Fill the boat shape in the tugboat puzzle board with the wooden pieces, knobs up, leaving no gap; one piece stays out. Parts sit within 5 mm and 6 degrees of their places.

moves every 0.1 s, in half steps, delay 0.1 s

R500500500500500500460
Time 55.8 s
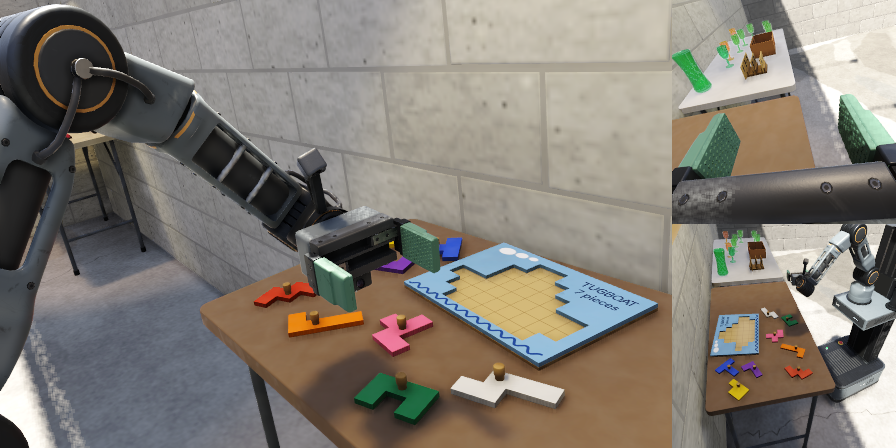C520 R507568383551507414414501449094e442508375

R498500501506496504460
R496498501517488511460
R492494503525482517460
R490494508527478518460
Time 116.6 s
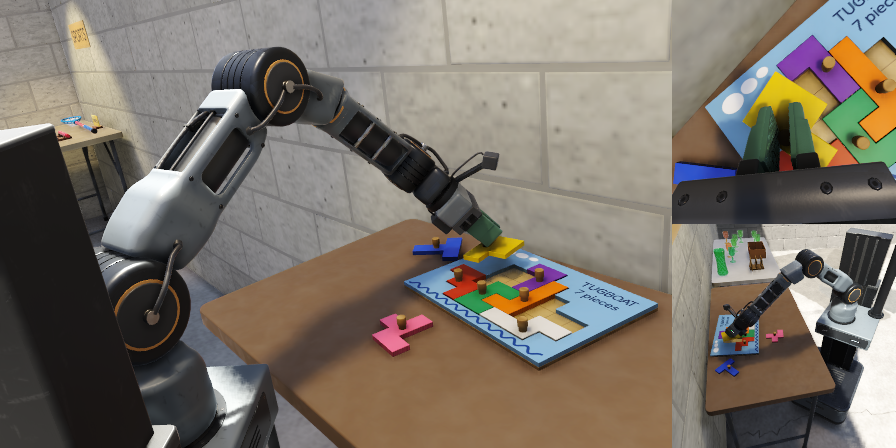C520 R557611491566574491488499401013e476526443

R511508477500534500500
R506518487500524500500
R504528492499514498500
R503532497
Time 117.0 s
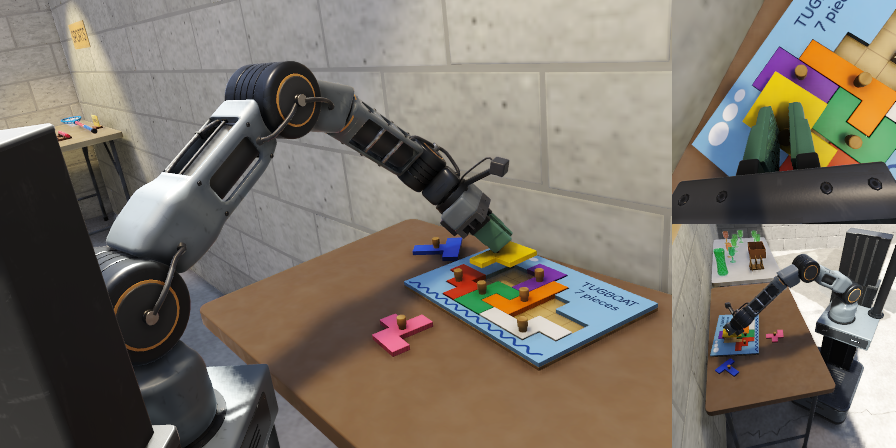C520 R560613486562575476465499406013e479531445

R500528500500502500500
R500516500
hold
hold
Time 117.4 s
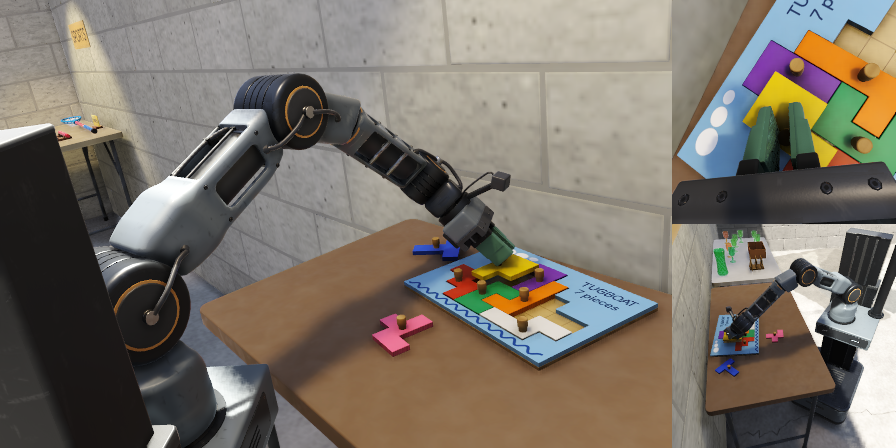C520 R560619486562574474462499408013e480534447

hold
R500502500
R500506500501498502500
R500508500
R499510498
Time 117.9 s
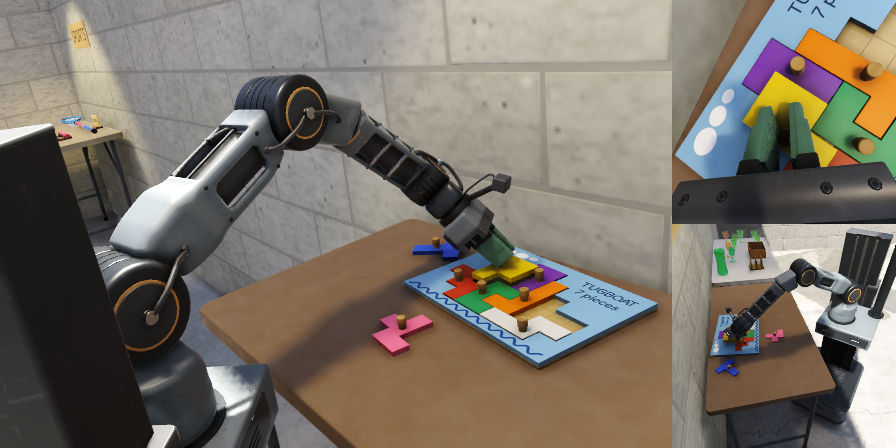C520 R560619486561575475463499407013e480535447

R499510498
R500508500
R500508500
R500508500
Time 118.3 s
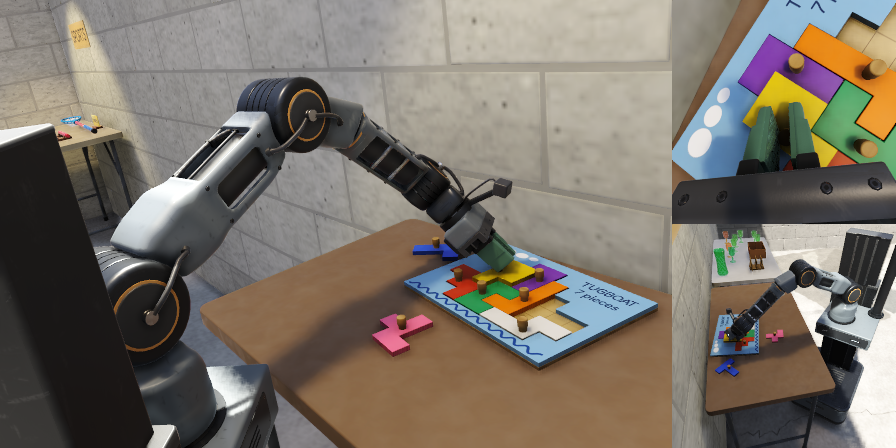C520 R560621485561575475463499407013e481535447

R500510500
R500508500
hold
hold
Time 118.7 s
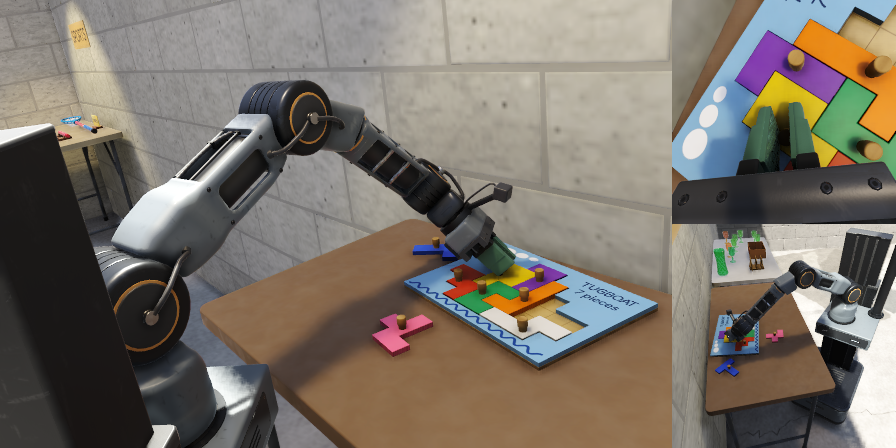C520 R560623485561575474463499407013e481536447

R500502500500500500525
hold
hold
hold
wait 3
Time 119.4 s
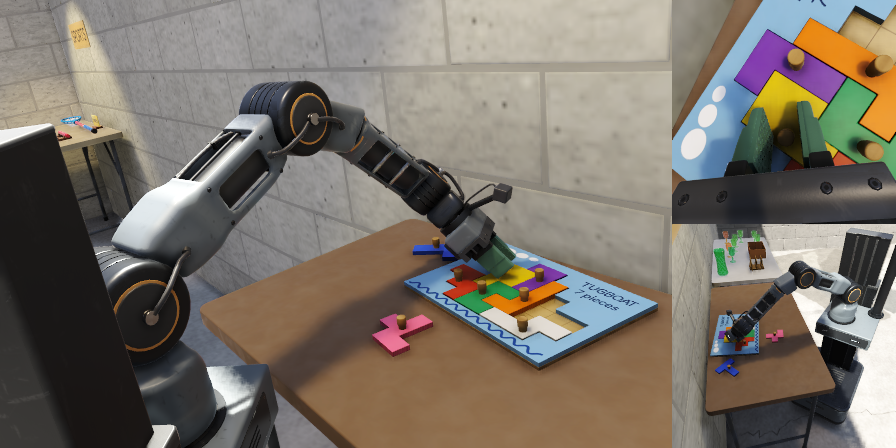C520 R560623485561575474463499407031e481537448

R501498502
hold
hold
hold
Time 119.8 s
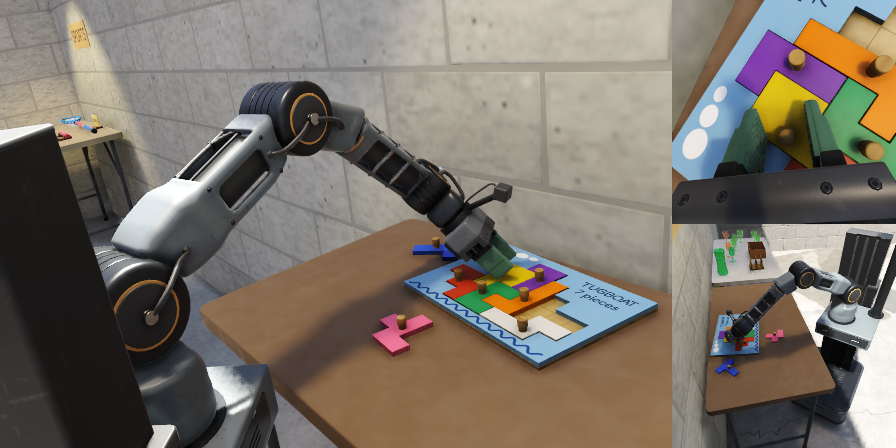C520 R560623486561575474463499407038e481537448

R500488500
R499474503
R492464515500498500500
R484464533500496500500
R473468558500494500500
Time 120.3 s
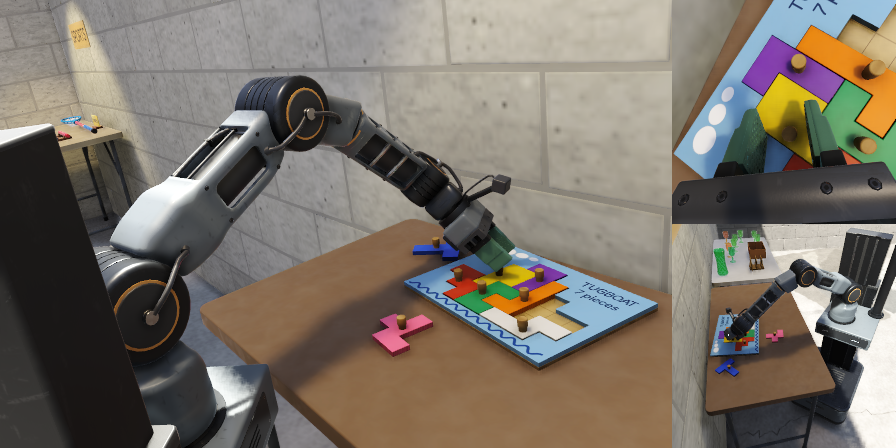C520 R559618488561575475464499407038e479534448

R466476579500492500500
R458486594498490501500
R454494602500490500500
R454500602500490500500
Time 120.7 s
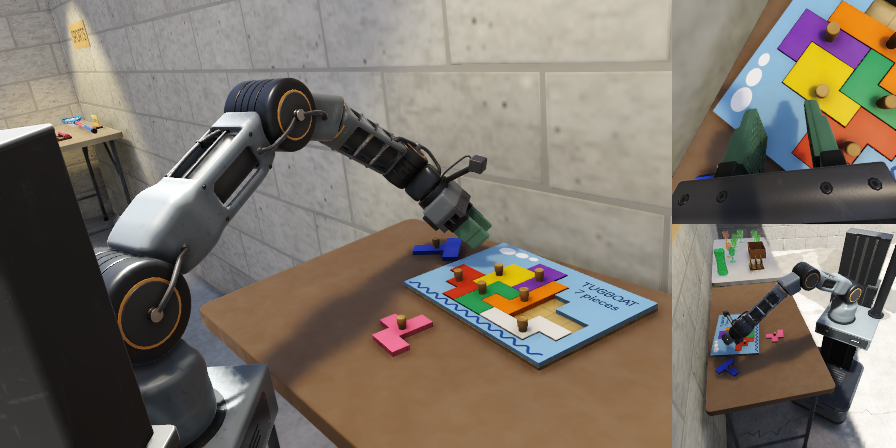C520 R551613505563575479470498405038e474539455

R457506597500490500500
R463512584500490500500
R471516565502492499500
R481514544502494499500
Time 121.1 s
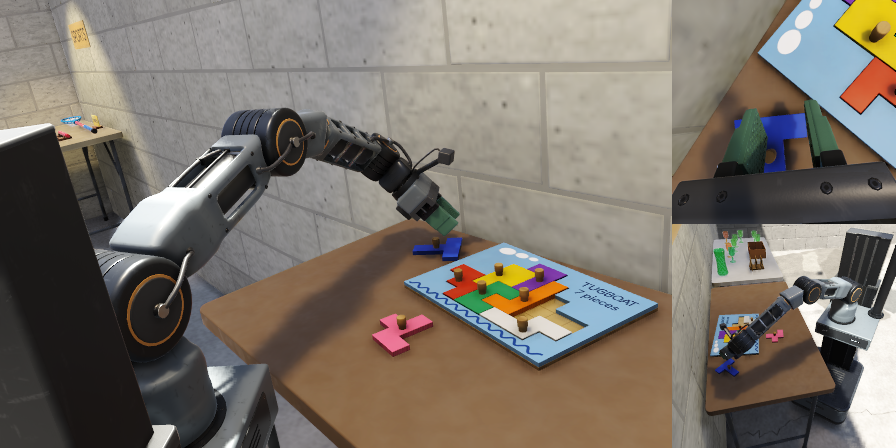C520 R542615523564575483476498403038e470550463

R487512530500496500500
R494506515
R499502504500498500500
hold
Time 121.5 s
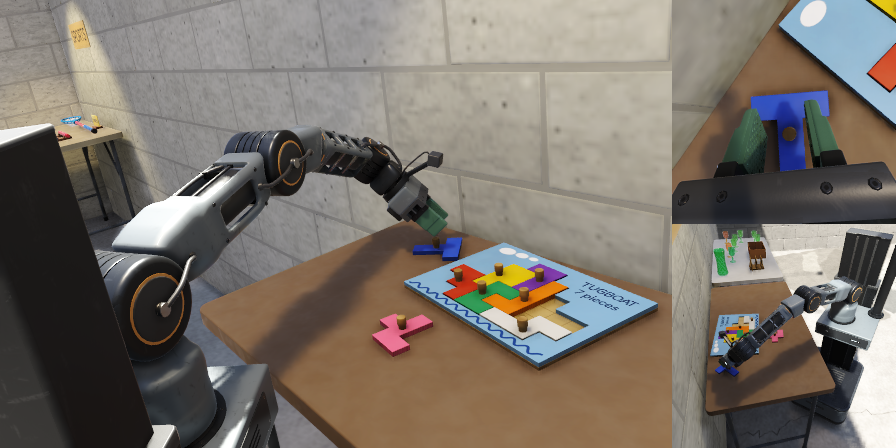C520 R539617529564575485478499402038e469555464

hold
R500512500
R499522498
R499530498
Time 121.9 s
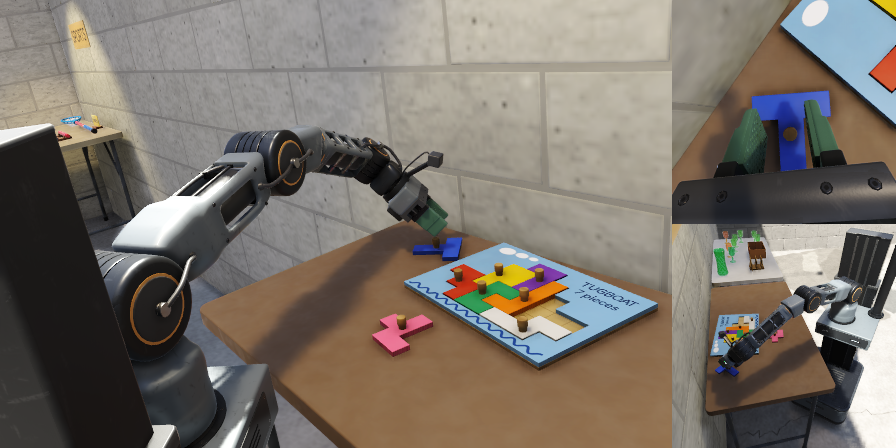C520 R539618529565575485479499402038e469555465

R500528500
R500524500
R500518500
R500508500
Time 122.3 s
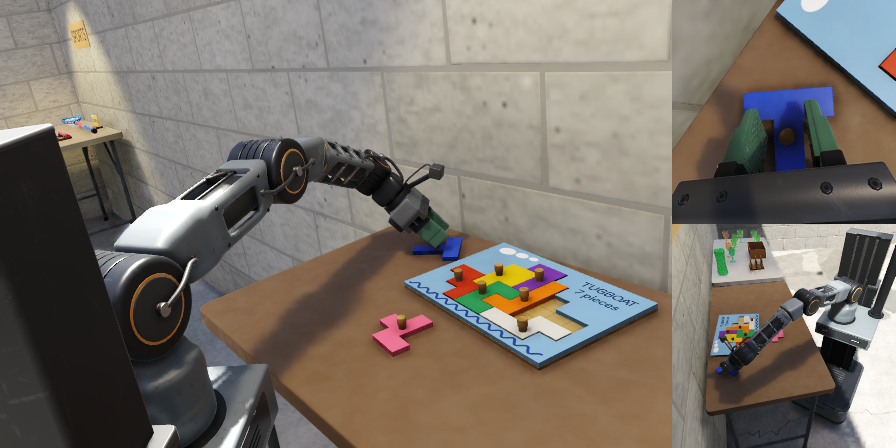C520 R539624528565575485479499402038e469559465

hold
hold
R500500500500500500462
hold
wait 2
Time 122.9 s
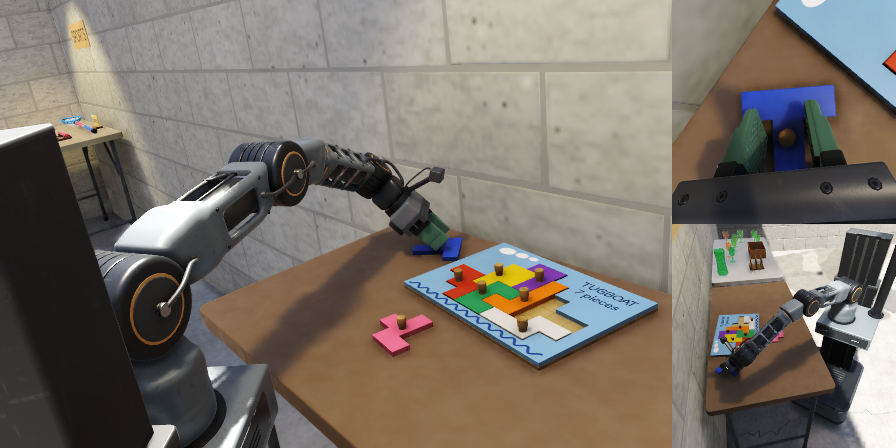C520 R539625529565575485479499402038e469559465

hold
hold
hold
hold
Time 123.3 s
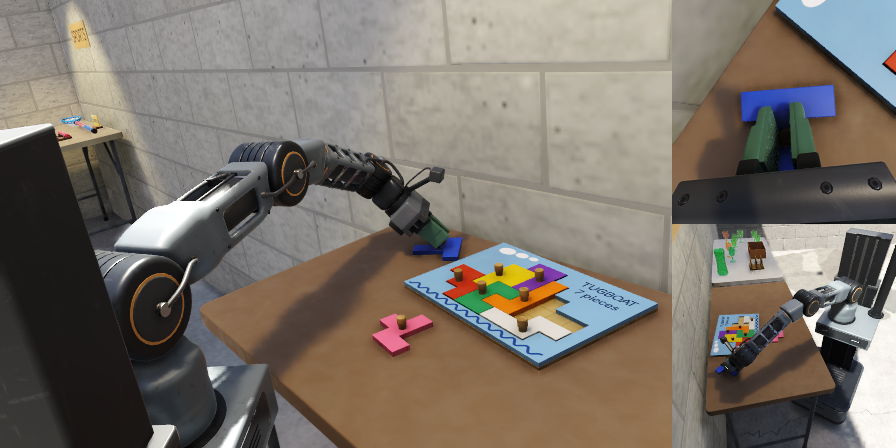C520 R539625528565575485479499402013e469559465

hold
hold
R500482500
R501466497500498500500
R504452492500490500500
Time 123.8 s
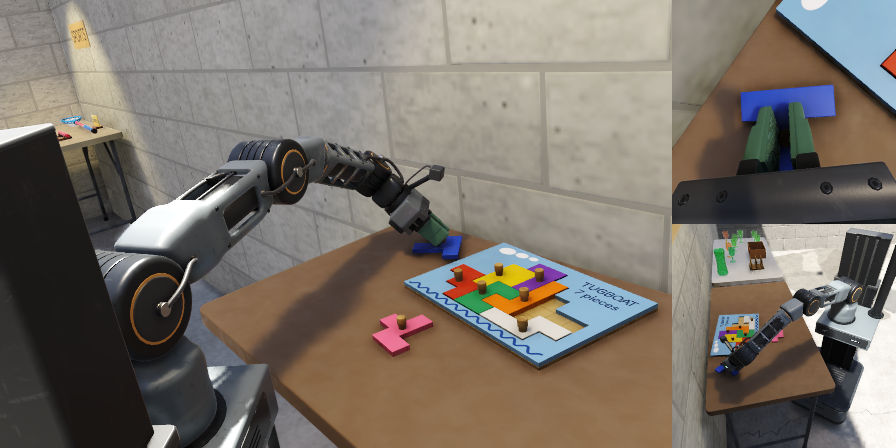C520 R539623529565575485479499402013e469558465

R506452485500480500500
R511456475500470500500
R513466464500464500500
R517480456500462500500
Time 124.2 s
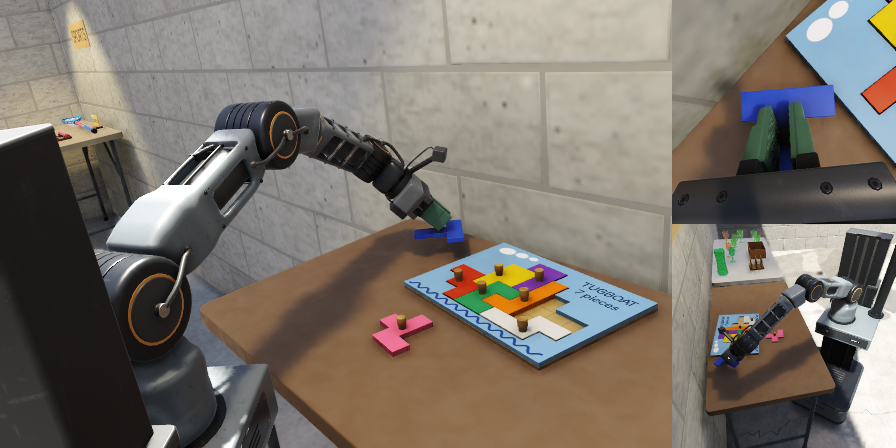C520 R541613525566575496496499400013e469543461

R517488452500460500500
R517496450499460498500
R517498450501460497500
R517500450501460497500
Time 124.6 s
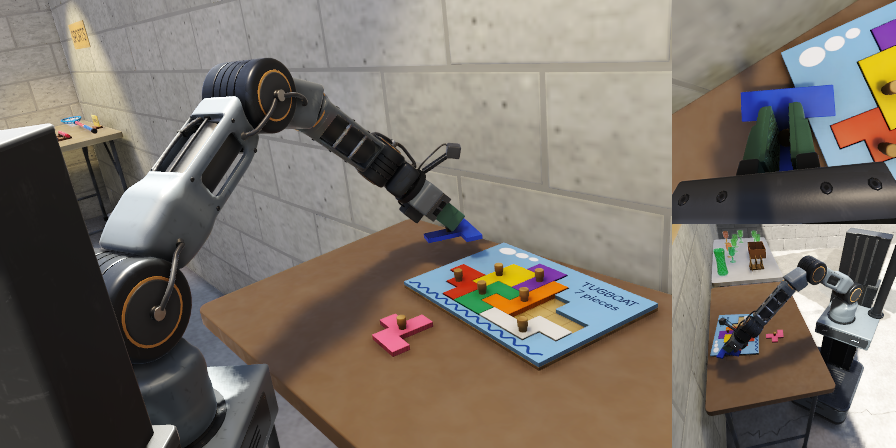C520 R546611514565574518528499404013e471526448

R517500450500460500500
R515500451500460500500
R517500450501460497500
R517500450499460498500
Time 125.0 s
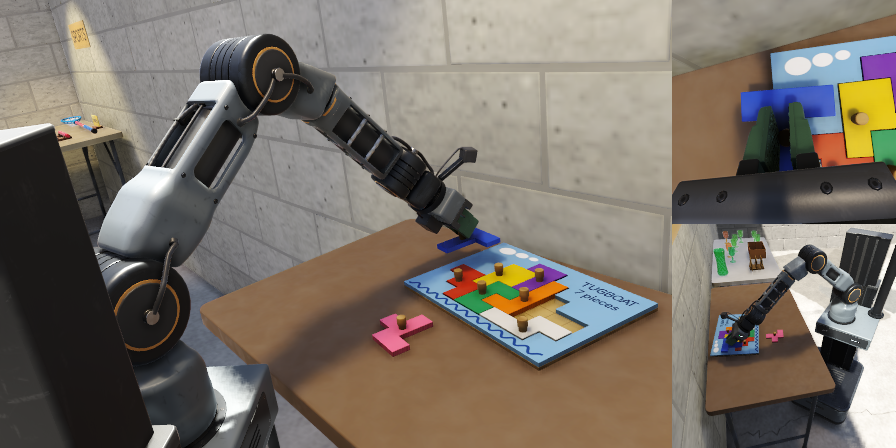C520 R549611505558573535552499414013e473521441

R515502451500462500500
R515500451500462500500
R514500449500460500500
R515500451498460501500
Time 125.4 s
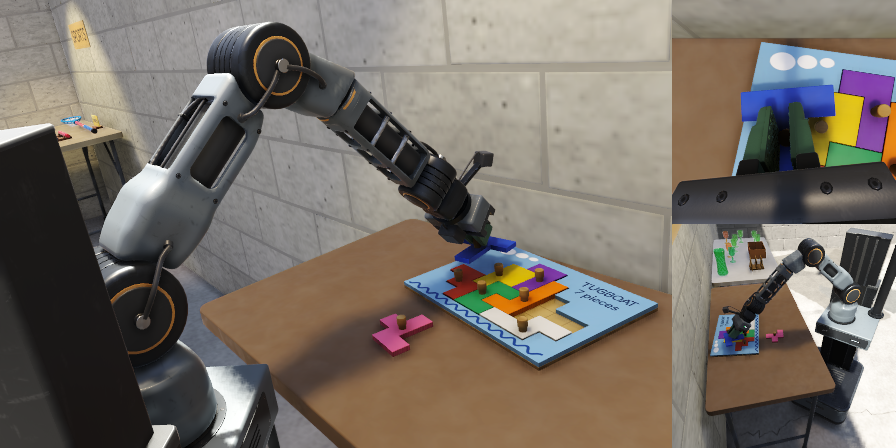C520 R553611493545573552576499435013e479517430

R514502449498460501500
R516502446499460503500
R516500448499460503500
R514500449498460501500
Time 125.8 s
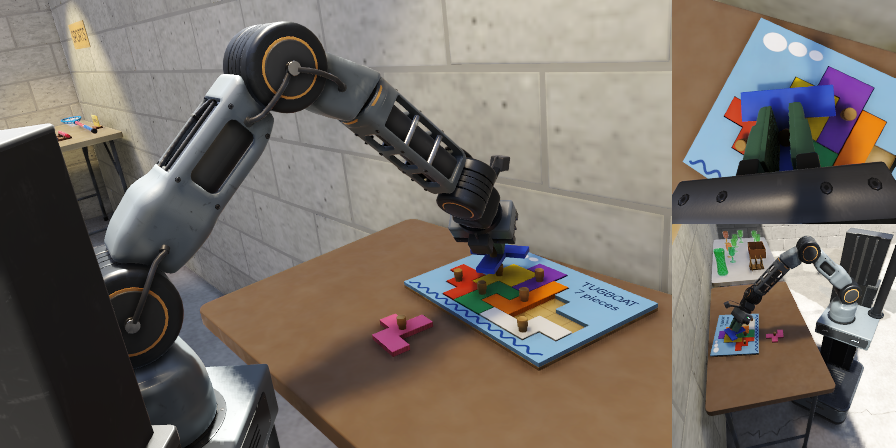C520 R556611483530574561590499457013e483518424

R514500449498460501500
R516500446498460501500
R516502448498460501500
R516500446500460500500
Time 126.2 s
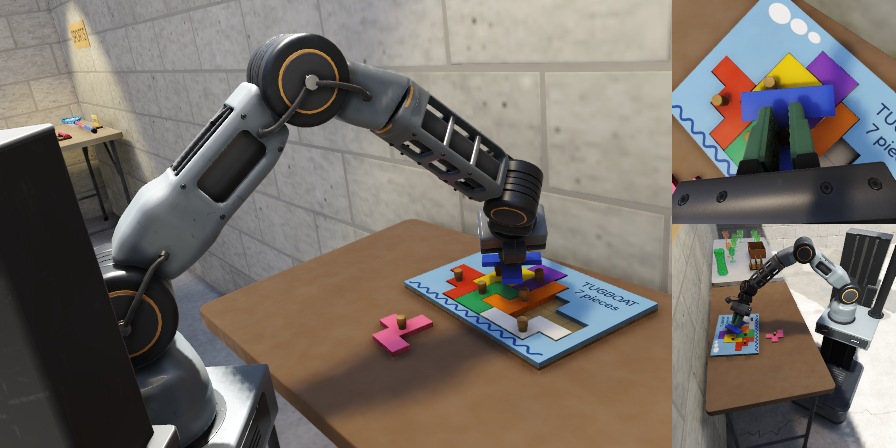C520 R560611471508575566599499489013e491523416

R514500449500462500500
R514500447500460500500
R514500447500460500500
R515500451500460500500
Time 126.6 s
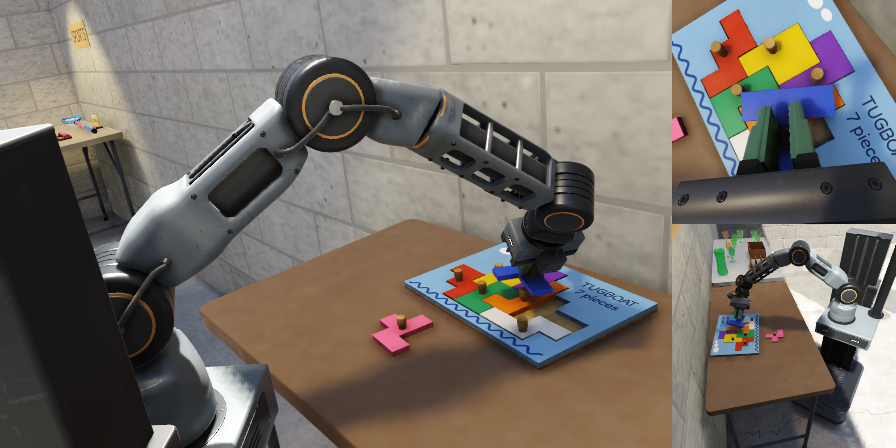C520 R563611461491575566599499515013e496528412

R512502456500462500500
R509506463498462501500
R506510473498464501500
R503518484500474500500
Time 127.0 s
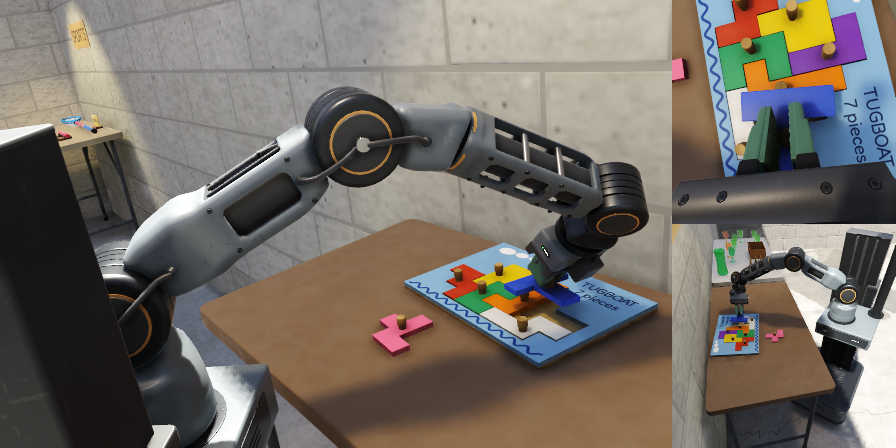C520 R565612452473575560591499542013e502538409

R501528491500486500500
R501530497500494500500
R500528500
R500518500
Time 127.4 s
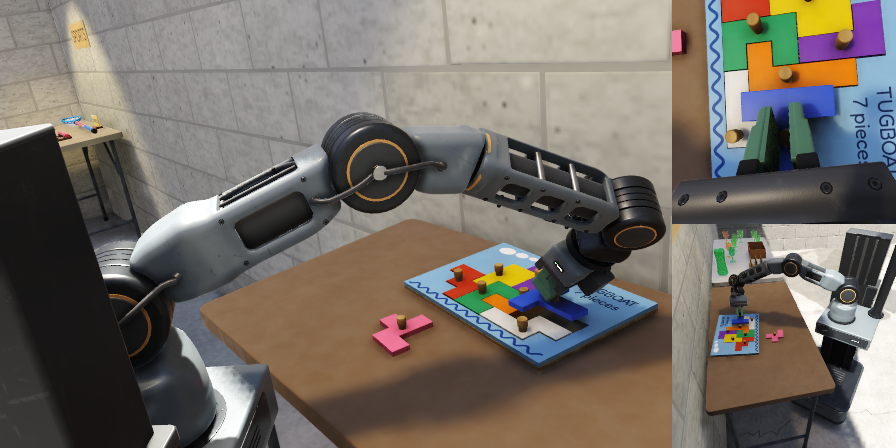C520 R566618451467575557586500551013e505546409

hold
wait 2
R499500503
R499504503503500501500
R501508502
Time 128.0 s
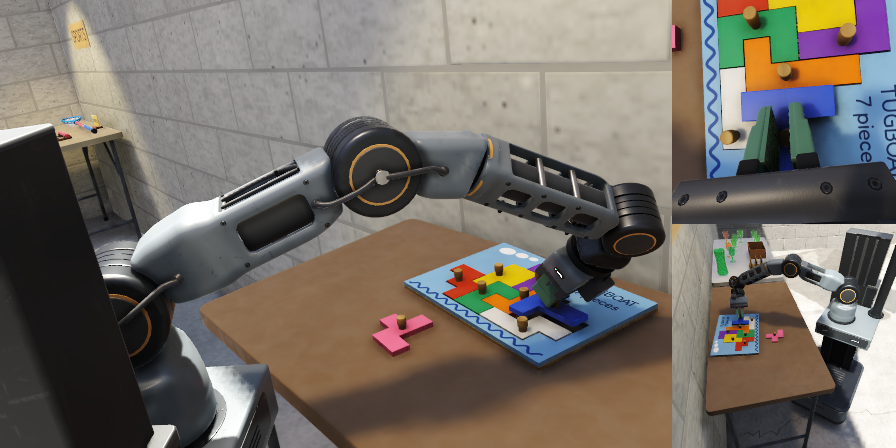C520 R566619451467575557586499551013e506547409

R503512501
R501512502
R500512500
R500510500
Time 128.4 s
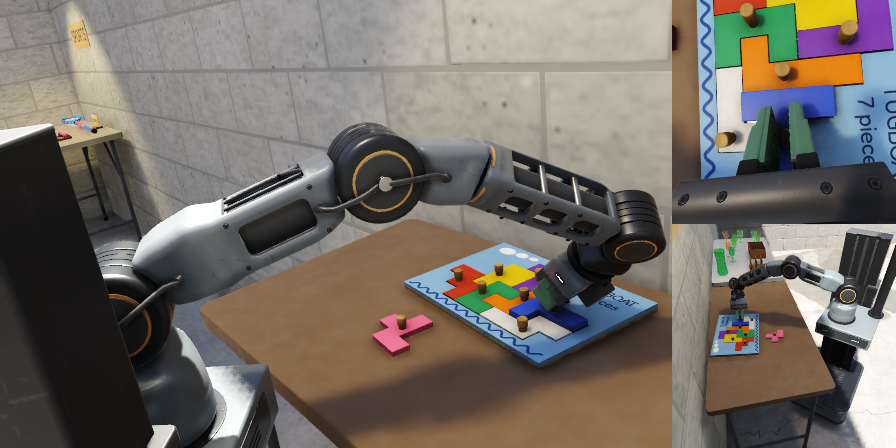C520 R566621451466574558586500551013e506549409

R500508500
R500506500
hold
hold
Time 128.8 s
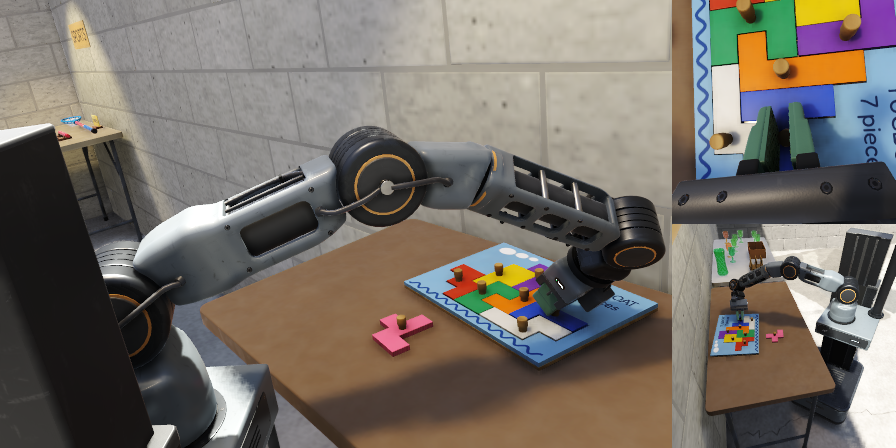C520 R566623451466574558586499551013e506550409

hold
R500500500500500500525
hold
hold
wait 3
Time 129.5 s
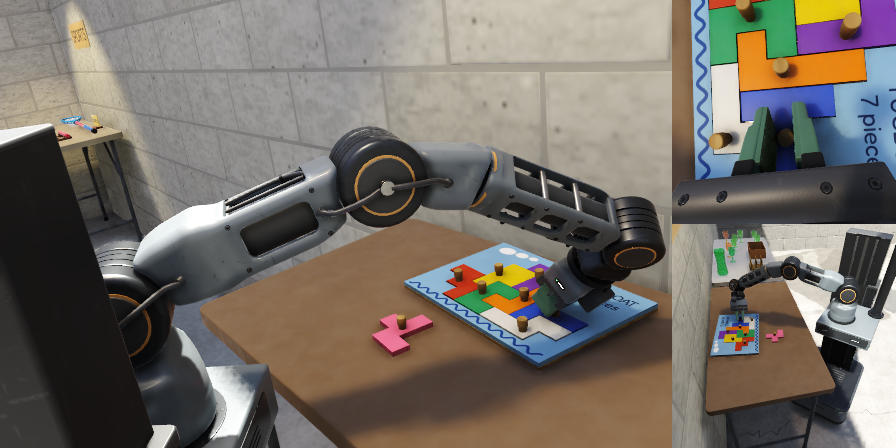C520 R566623451466574558586499551028e506550409

hold
hold
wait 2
R498480501
R498458501
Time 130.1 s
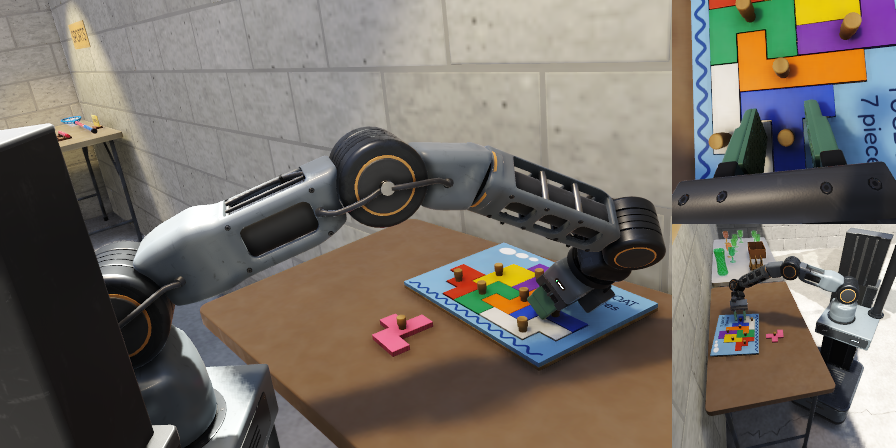C520 R566623451466574558586499551038e506550409

R495438497
R487434494
R479432488
R471438484
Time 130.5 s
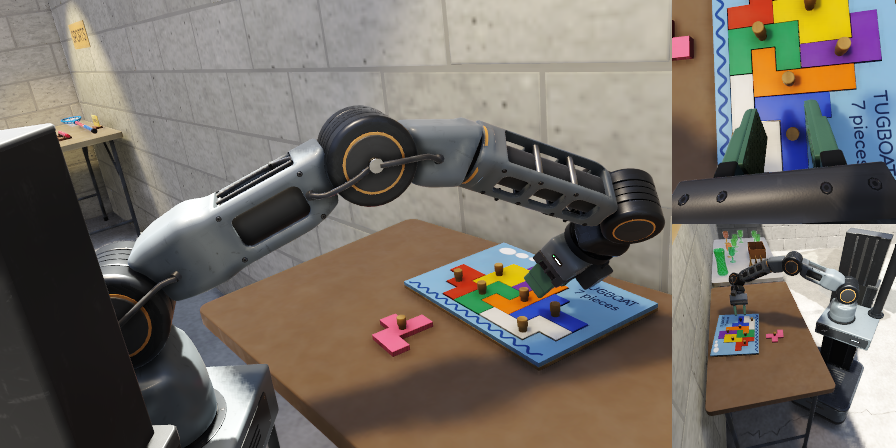C520 R564610450467574558586499551038e502538408

R469444483
R467452484
R472464486
R477472489
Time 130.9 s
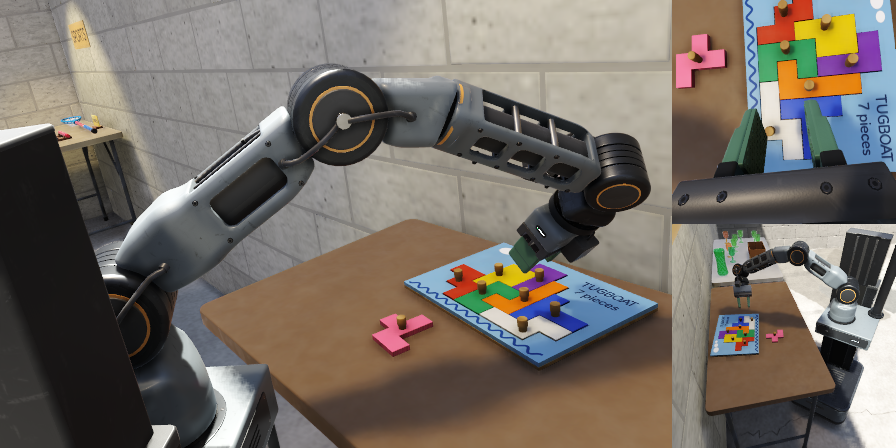C520 R559600447467574558586499550038e497529406

R484480491
R490486495
R495494497
hold
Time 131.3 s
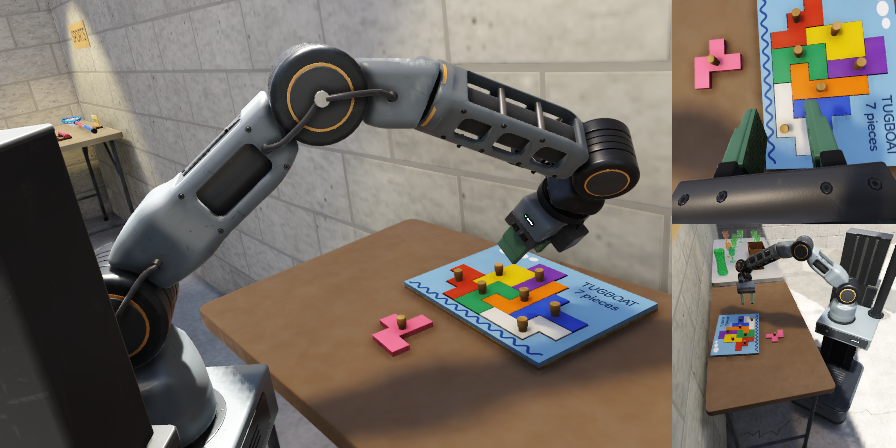C520 R555595445467574558586499551038e494524405

hold
hold
hold
hold
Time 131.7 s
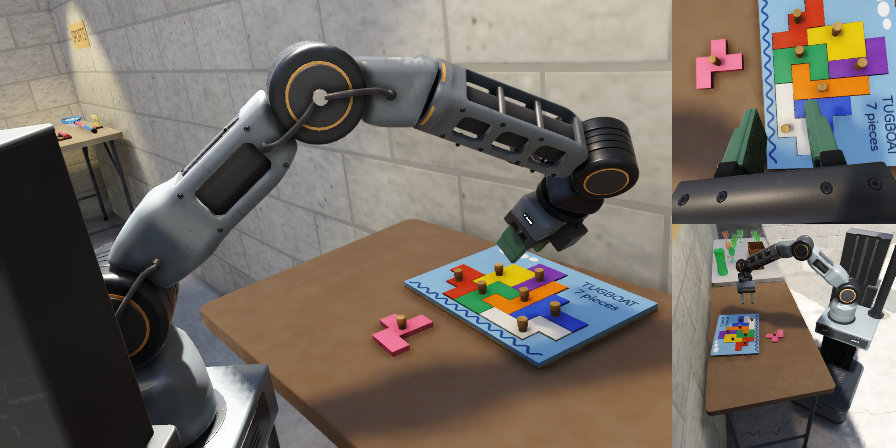C520 R555595445466574558586499551038e494524405

hold
hold
hold
hold
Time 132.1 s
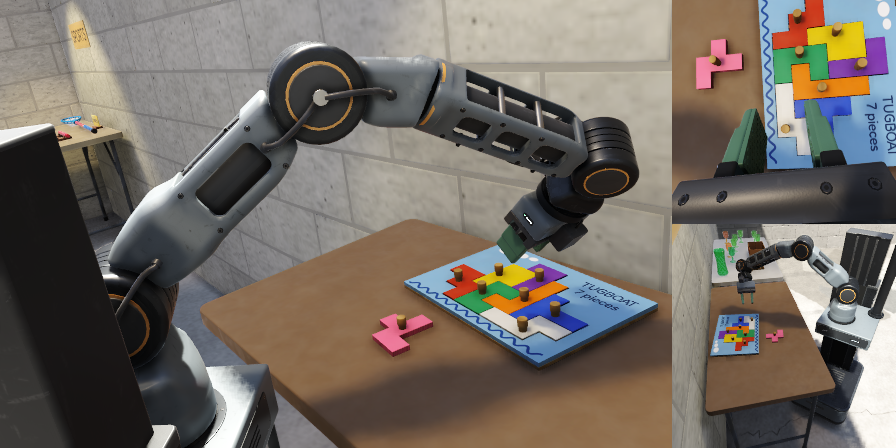C520 R555595445466574558586499551038e494524405

done
